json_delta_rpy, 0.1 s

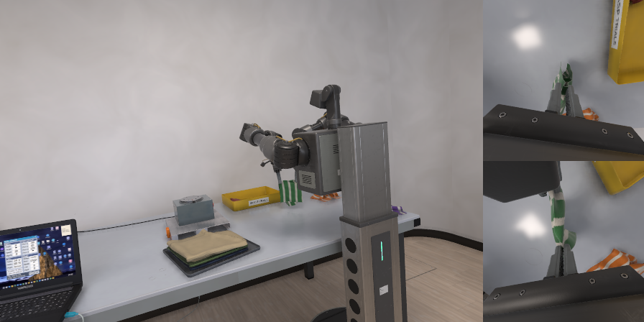R 508 -65 180, 5 11 -99, 90 -44 0, 4. L 556 29 181, -6 -11 -99, 90 -44 -1, 10. Base. Camera -990 899 545, 92 -37 -12, -38 -92 -11

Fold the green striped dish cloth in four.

{"right": {"position": {"x": -0.6, "y": -4.3, "z": -4.5}, "rotation": {"roll": -0.2, "pitch": 0.0, "yaw": -2.2}, "grip": 0.00}, "left": {"position": {"x": 1.9, "y": -6.1, "z": -5.4}, "rotation": {"roll": -0.1, "pitch": -0.1, "yaw": -1.9}, "grip": 0.06}}
